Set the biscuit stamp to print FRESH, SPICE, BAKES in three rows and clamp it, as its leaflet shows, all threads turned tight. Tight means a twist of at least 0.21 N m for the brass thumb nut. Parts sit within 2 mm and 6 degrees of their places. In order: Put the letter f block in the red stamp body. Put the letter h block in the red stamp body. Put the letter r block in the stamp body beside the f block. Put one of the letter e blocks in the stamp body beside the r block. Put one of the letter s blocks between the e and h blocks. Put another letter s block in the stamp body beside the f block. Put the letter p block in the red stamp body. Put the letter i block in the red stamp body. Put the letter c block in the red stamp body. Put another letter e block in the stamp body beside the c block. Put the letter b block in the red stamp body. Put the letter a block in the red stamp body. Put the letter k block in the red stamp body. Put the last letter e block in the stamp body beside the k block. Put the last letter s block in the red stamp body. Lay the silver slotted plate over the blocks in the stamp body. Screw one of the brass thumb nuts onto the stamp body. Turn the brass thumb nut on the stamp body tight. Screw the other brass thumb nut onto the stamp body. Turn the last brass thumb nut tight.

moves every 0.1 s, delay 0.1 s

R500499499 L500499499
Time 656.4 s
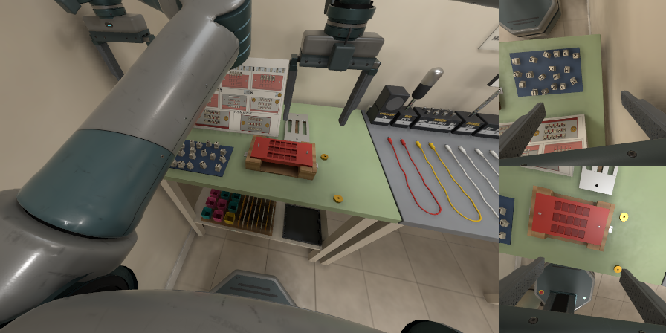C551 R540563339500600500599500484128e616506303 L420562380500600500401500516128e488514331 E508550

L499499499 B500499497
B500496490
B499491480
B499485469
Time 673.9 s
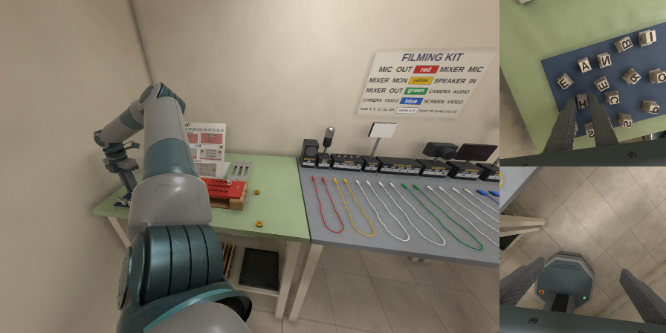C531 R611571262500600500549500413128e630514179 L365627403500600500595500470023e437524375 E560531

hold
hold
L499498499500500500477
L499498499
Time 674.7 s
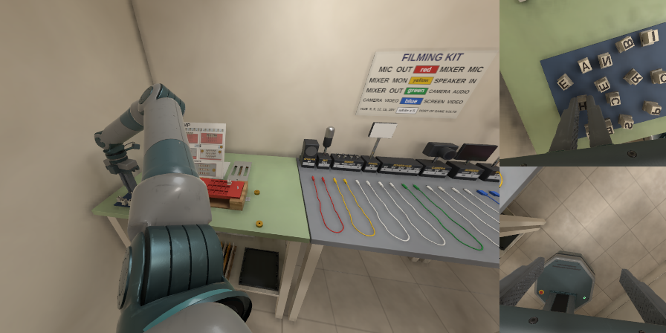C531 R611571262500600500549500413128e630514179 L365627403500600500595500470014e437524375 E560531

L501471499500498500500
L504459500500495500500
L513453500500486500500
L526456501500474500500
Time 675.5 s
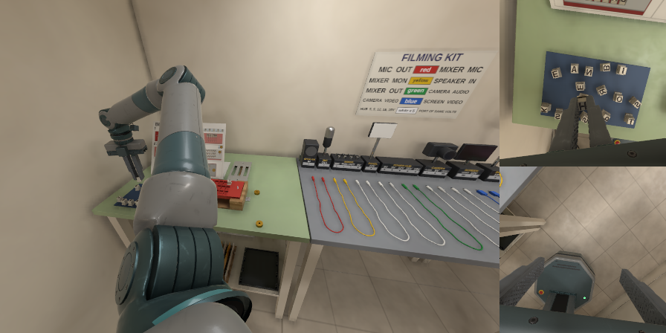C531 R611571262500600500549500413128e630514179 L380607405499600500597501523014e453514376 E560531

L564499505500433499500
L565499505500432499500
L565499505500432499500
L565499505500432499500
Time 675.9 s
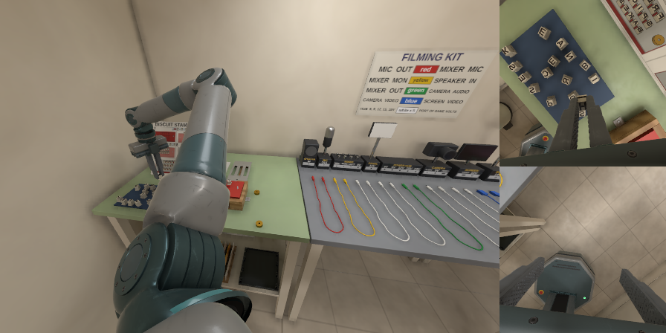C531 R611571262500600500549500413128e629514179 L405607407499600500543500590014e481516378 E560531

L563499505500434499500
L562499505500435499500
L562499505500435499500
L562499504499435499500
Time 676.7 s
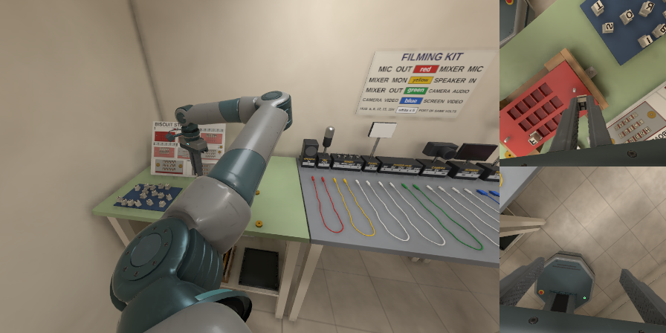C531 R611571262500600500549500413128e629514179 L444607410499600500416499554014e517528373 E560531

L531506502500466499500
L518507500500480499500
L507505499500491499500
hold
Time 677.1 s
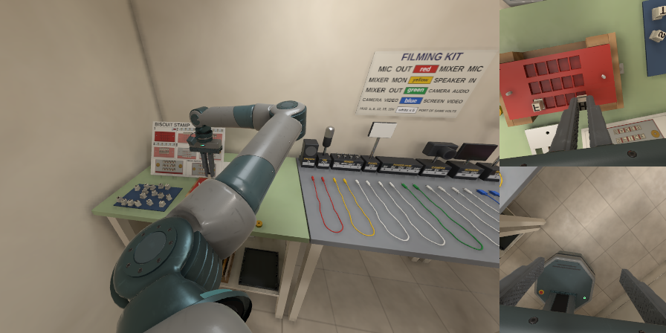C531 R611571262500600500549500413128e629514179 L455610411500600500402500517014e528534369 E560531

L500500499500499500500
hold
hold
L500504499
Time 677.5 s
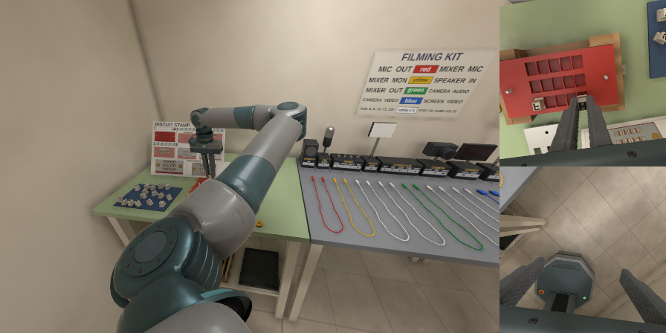C531 R611571262500600500549500413128e629514179 L455610411500600500401500516014e528535369 E560531

L500510499
L499514499
L499514499
L499511499
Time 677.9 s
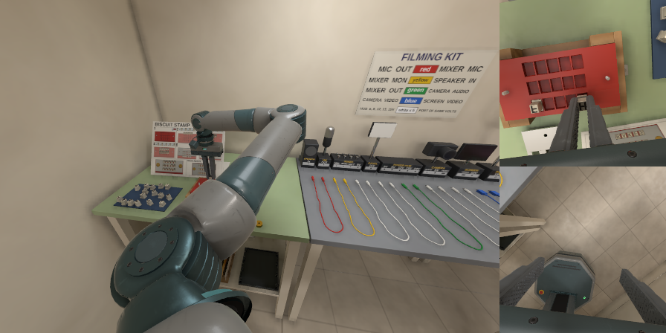C531 R611571262500600500549500413128e629514179 L455614411500600499401500516014e528537370 E560531

L500508498
L500504499
hold
hold
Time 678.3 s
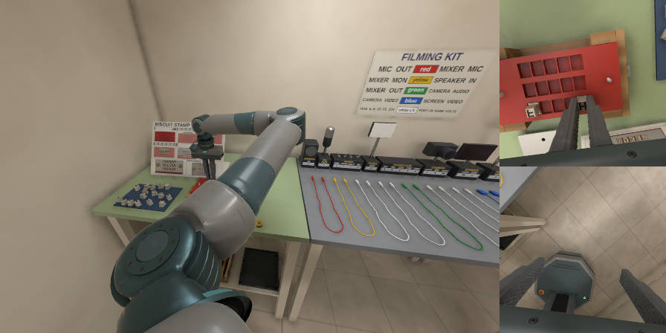C531 R611571262500600500549500413128e629514179 L455617411500600500401500516014e528538370 E560531

hold
L499498498500500500510
L499497498500500500509
L499492498
L499487499
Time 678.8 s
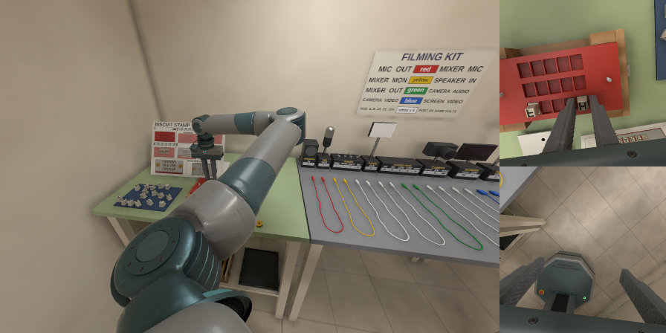C531 R611571262500600500549500413128e629514179 L455617411500600499401500516023e528538370 E560531

L497482499
L492480498501498500500
L479484496500495500500
L464490494500491500500e475493512
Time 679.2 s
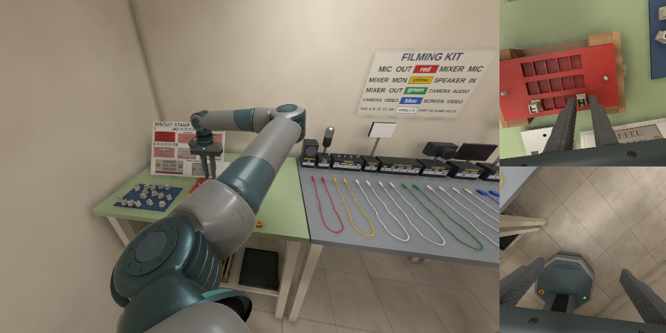C531 R611571262500600500549500413128e629514179 L454612411500600500401500516023e527536370 E560531

L447496492500488500500
L435499491500485500500
L427499490500483500500
L425499490500483500500
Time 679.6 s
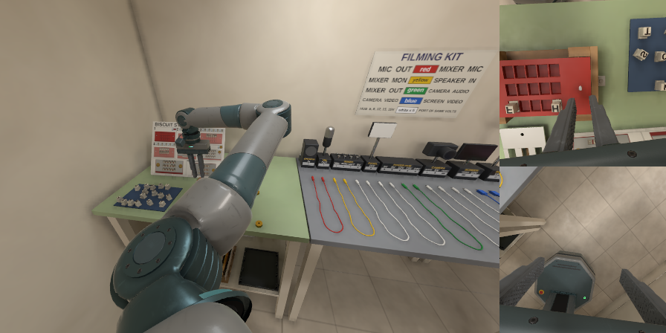C531 R611571262500600500549500413128e629514179 L436610409500600499400500501023e510534378 E560531

L424500489501483500500
L425503489501483501500
L426510489501482501500
L429518490500483501500
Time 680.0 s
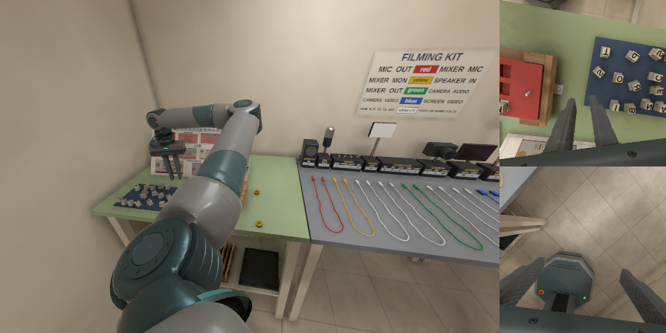C531 R611571262500600500549500413128e629514179 L410610406500600499402500480023e488537384 E560531

L439526491500486500500
L452529493501489500500
L470525495501493501500
L484517497
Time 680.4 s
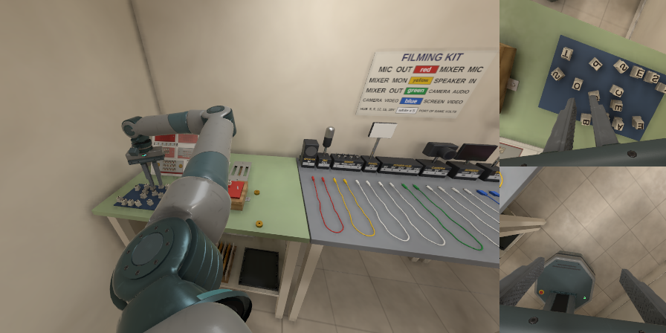C531 R611571262500600500549500413128e630514179 L391619404501600499406501465023e471542386 E560531

L495509498
hold
hold
hold
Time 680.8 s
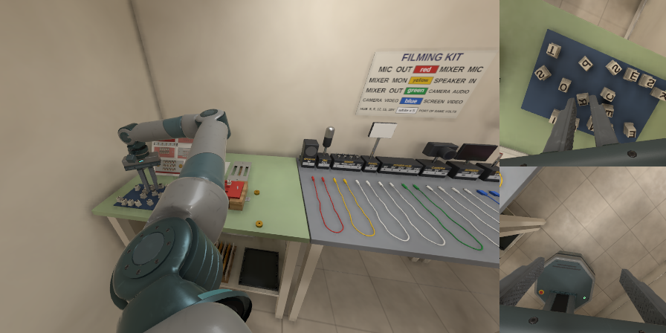C531 R611571261500600500549500413128e629514179 L388623404500600500407500463023e470543386 E560531

hold
L500504500
L500509500
L499513500
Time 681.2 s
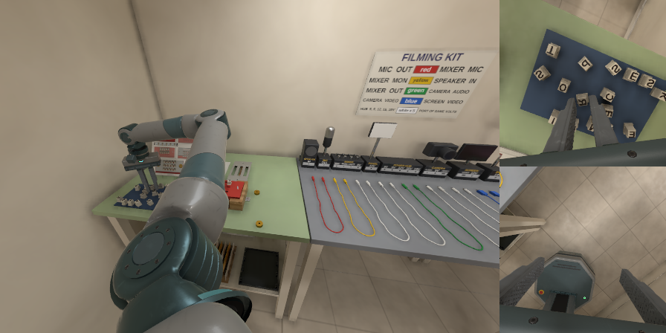C531 R611571261500600500549500413128e630514179 L388623404500600500407500463023e470543386 E560531

L499512499500499500500
L499508499
hold
hold
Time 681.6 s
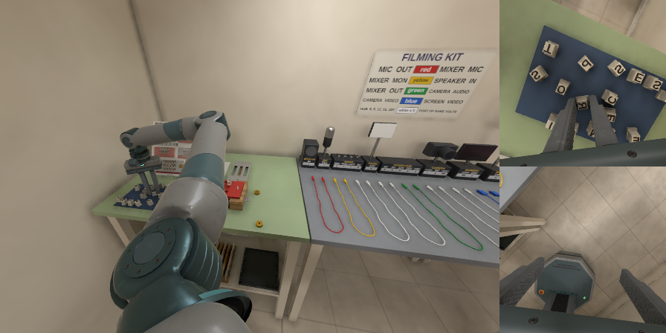C531 R611571261500600500549500413128e630514179 L388628404500600499407500462023e469545386 E560531

hold
L500498499500500500477
L500497499
hold
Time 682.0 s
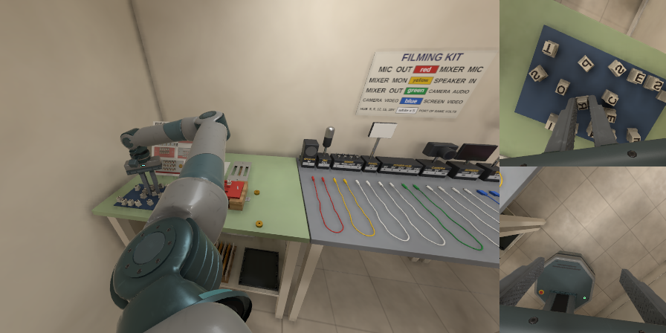C531 R611571261500600500549500413128e630514179 L388628404500600499408499462015e469545386 E560531

L500496499
L500492499
L500485499
L501472498501501500500
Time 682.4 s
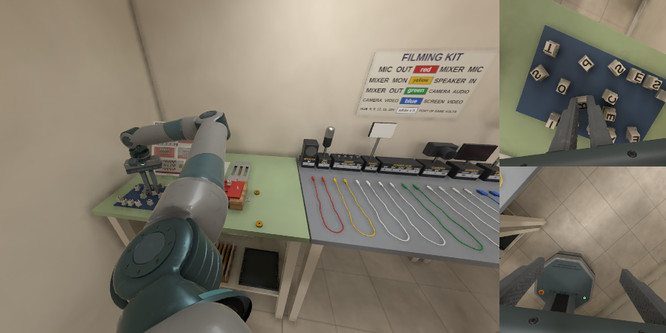C531 R611571261500600500549500413128e630514179 L388627404500600499407499462015e469544386 E560531

L504460498501504499500
L515453499500512499500
L530455501500522500500
L550467503500536500500
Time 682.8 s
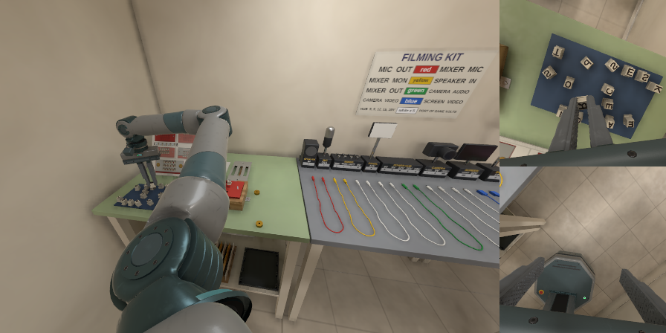C531 R611571261500600500549500413128e630514179 L393612404500600500404500473015e475539386 E560531

L565480504500547500500
L575491504499554500500
L578496504499557500500
L579498503499558500500
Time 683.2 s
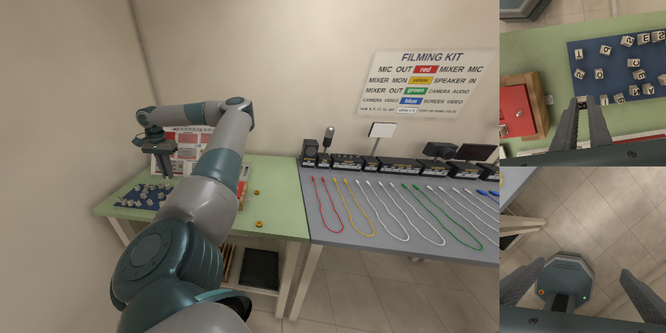C531 R611571262500600500549500413128e629514179 L412607406499600500403499523015e490533383 E560531

L579499503499558499500
L580499503499558499500
L579499504500559499500
L579498504500558500500
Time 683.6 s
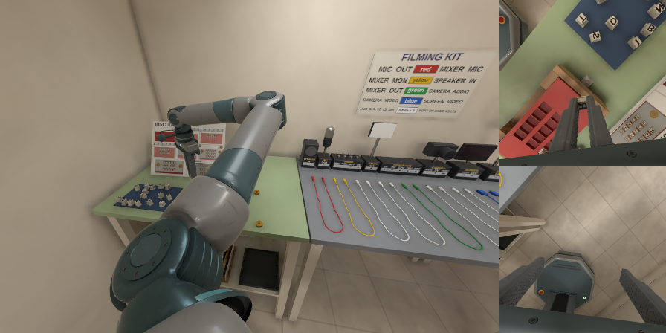C531 R611571262500600500549500413128e629514179 L443607407500600500447500585015e519527372 E560531

L576499504500556500500
L566501503500548500500
L552504502500539499500e531493475
L533506501500525499500e518495484
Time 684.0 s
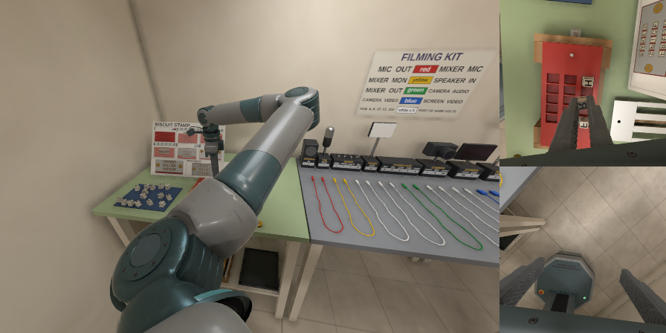C531 R611571262500600500549500413128e629514179 L466608409499600500504500600015e534524361 E560531

L517506500500514499500e509499492
L506504499
hold
hold
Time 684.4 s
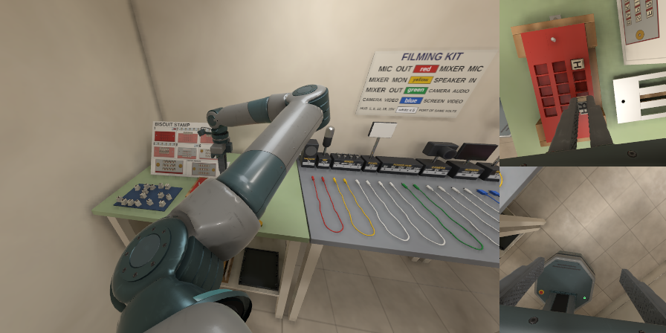C531 R611570262500600500549500413128e629514179 L471610409500600500517500599015e537523359 E560531

hold
L500504499
L500510499
L499515499
L499515499
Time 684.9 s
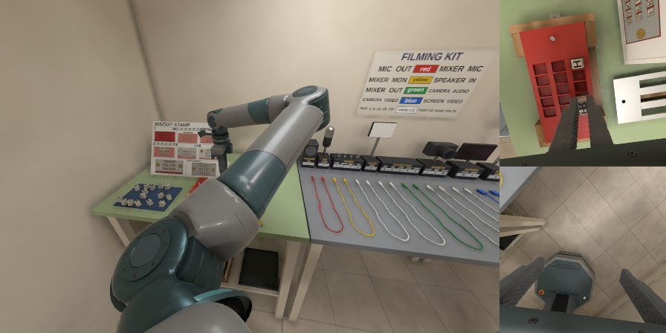C531 R611570262500600500549500413128e629514179 L471611409500600500517500599015e537524359 E560531

L499512499
L500508498
hold
hold
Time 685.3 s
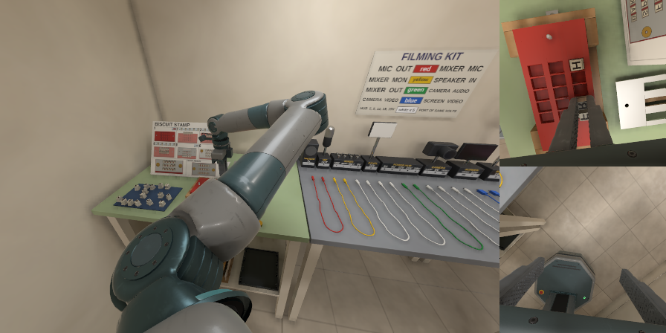C531 R611570262500600500549500413128e629514179 L471616409500600500516500599015e537527360 E560531

L500499499
hold
hold
L500498499500500500510
L500496499500500500508
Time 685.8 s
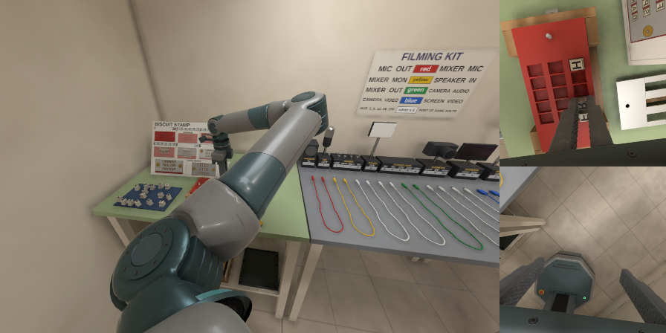C531 R611570262500600500549500413128e629514179 L471616409500600500516500599025e537527360 E560531

L499491499
L499486498
L495482498
L488480496
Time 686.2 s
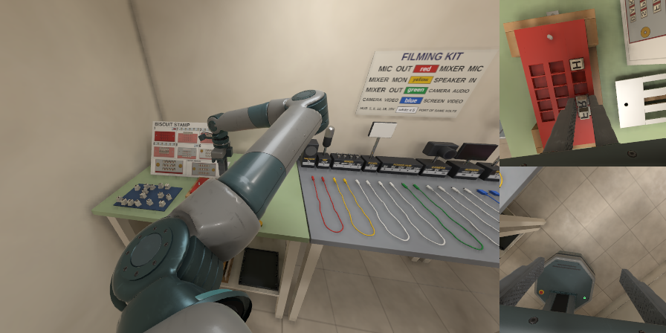C531 R611570262500600500549500413128e629514179 L471613409500600500516500599023e537525359 E560531

L473485493
L457492489
L439497486500499500500
L428499484
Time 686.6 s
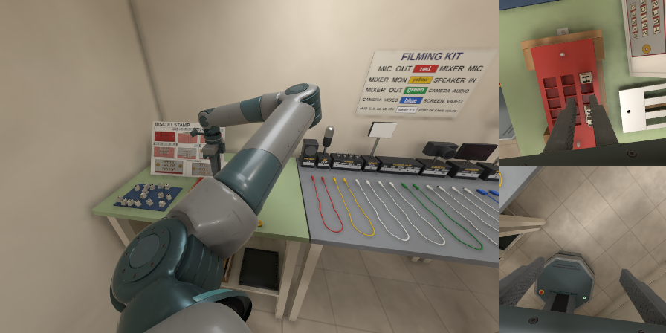C531 R610570262500600500549500413128e629514179 L461609407500600500516500599023e532523362 E560531

L422499482500499500500e444493528
L421499481500499500500e440493526
L420498481
L420498481500499501500
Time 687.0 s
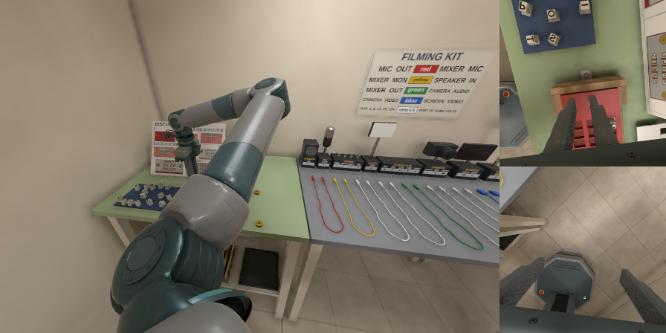C531 R611570262500600500549500413128e629514179 L432609401500600500515500599023e508520374 E560531

L420499481500499501500
L421500481
L421500481501499500500
L421501482501499500500
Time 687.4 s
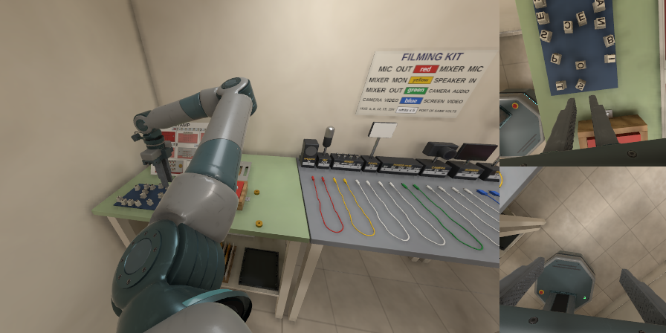C531 R611571262500600500549500413128e629514179 L408610396500600499514500599023e491520379 E560531

L421507482501498501500
L423516482
L433526484500499501500
L446531487
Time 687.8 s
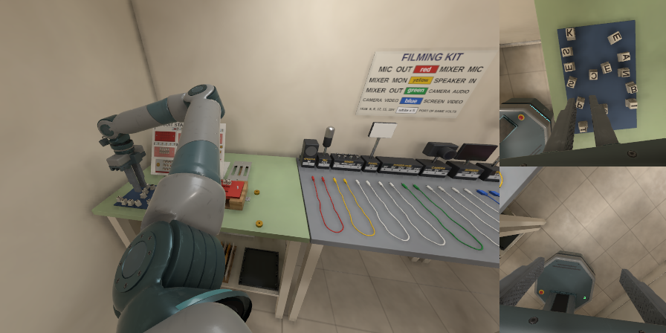C531 R611570262500600500549500413128e630514179 L379614390500600500512500599023e460527382 E560531

L466528492
L482520495
L493510498
hold
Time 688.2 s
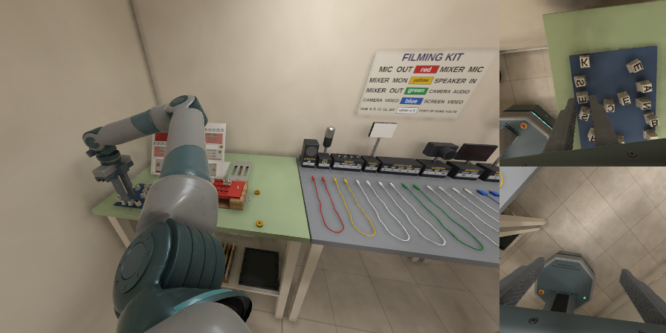C531 R611571262500600500549500413128e630514179 L370622388500600500513500599023e451533382 E560531

hold
hold
L500505499
L500510499500499500500
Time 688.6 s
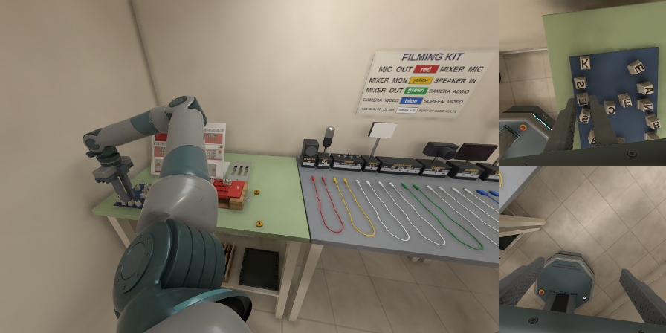C531 R611571262500600500549500413128e630514179 L370623388500600500513500599023e451533382 E560531

L500513498
L500513499
L500508499
hold
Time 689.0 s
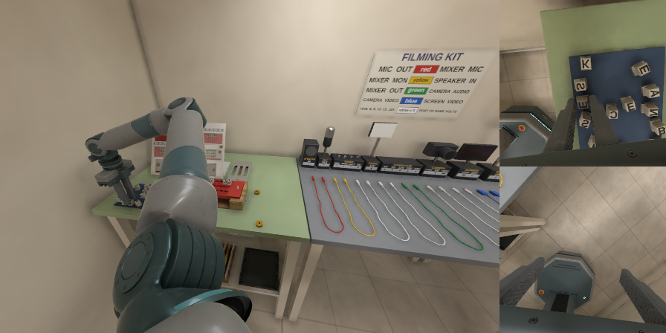C531 R611571262500600500549500413128e630514179 L370627388500600500512500599023e450534382 E560531

hold
hold
L500498499501500500477
hold
hold
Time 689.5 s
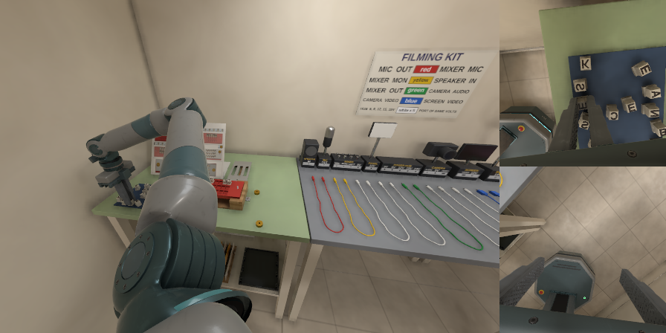C531 R611571262500600500549500413128e630514179 L370628388500600500512500599015e450534382 E560531

L500497499500500500500
L500492499
L500484499
L501471499
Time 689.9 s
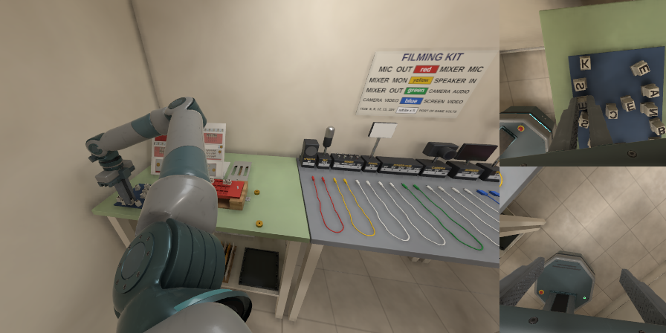C531 R611571262500600500549500413128e630514179 L370626388500600500512500599015e450534382 E560531

L504459499
L516454502
L531455506500501500500
L549468510
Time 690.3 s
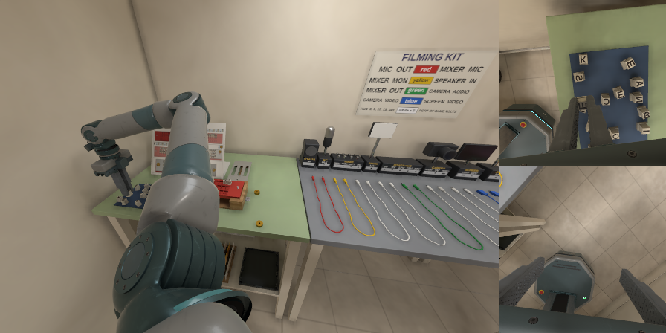C531 R611570262500600500549500413128e630514179 L373614389500600500512500599015e454530382 E560531

L564480514
L573491516499501499500
L577496517
L578498517
